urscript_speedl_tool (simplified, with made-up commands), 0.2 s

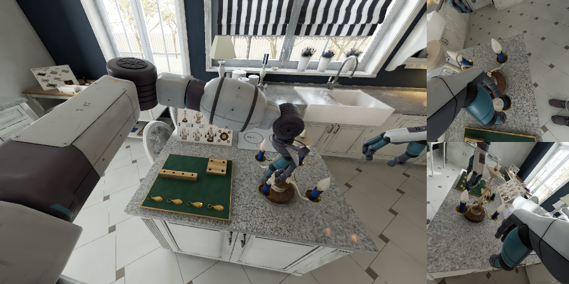R 678 418 399, 0 100 0, -82 1 57, 46, tips 21 25 153, 30 91 154, 6 92 154. L 232 470 346, -41 90 -15, -85 -43 -29, 42, tips 21 -27 153, 30 -90 154, 6 -90 155. Base. Head 13 40. Camera 697, 0 64 77, 100 0 0

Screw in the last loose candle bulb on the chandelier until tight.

right: speedl(in_tool([0.000, 0.000, 0.000, 0.00, 0.00, 0.00]), a=5)
right: rq_move(156)
right: set_thumb([0.000, 0.000, 0.000])
right: set_index([0.000, 0.000, 0.000])
right: set_middle([0.000, 0.000, 0.000])
left: speedl(in_tool([-0.002, -0.007, -0.001, 0.01, 0.81, -1.72]), a=5)
left: rq_move(164)
left: set_thumb([0.000, 0.000, 0.000])
left: set_index([0.000, 0.000, 0.000])
left: set_middle([0.000, 0.000, 0.000])
set_base([0.000, 0.000, 0.00])
set_head([0.00, 0.00])
